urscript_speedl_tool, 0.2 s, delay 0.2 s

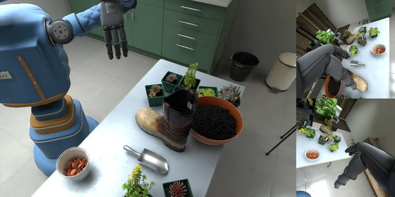R -522 330 443, 0 100 0, 25 0 -97, 96, tips 17 -13 122, 29 106 124, 6 107 125, -18 107 121. L -124 357 588, 0 100 0, -24 0 97, 96, tips 17 12 122, 29 -105 124, 6 -106 125, -18 -106 121. Camera 823, 0 73 69, 100 1 0

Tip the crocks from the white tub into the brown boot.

speedl(in_tool([0.001, 0.001, 0.001, 0.00, 0.00, 0.00]), a=5) # right
rq_move(0) # right
set_thumb([0.000, 0.000, 0.000]) # right
set_index([0.000, 0.000, 0.000]) # right
set_middle([0.000, 0.000, 0.000]) # right
set_ring([0.000, 0.000, 0.000]) # right
speedl(in_tool([0.096, -0.079, 0.186, 0.12, 0.06, 0.50]), a=5) # left
rq_move(81) # left
set_thumb([0.001, -0.046, -0.001]) # left
set_index([-0.004, 0.048, 0.000]) # left
set_middle([0.000, 0.043, 0.000]) # left
set_ring([0.004, 0.044, 0.000]) # left
